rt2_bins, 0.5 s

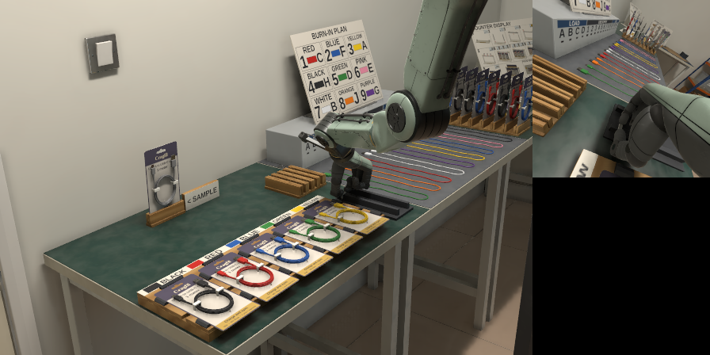R 462 -387 3, 15 -3 -99, -28 -96 -1, 5, tips 22 36 129, 24 67 131, 8 52 90, -13 48 79. Base. Camera -150 1061 679, 48 -80 -37, -87 -50 -4

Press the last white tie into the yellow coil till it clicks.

0 128 128 128 128 128 128 255 129 135 126 129 124 125 128 128 123 128 128 123 128 128 128
